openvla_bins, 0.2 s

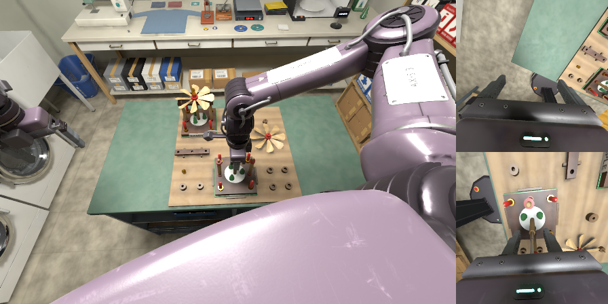R 28 30 654, 0 52 85, -4 -85 52, 48. L -457 -4 481, 0 52 85, 92 -34 21, 110. Base. Head -23 59. Camera 732, 0 -52 -86

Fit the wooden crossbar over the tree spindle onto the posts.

128 119 114 128 128 128 111 128 128 128 128 128 128 255 128 128 128 128 128
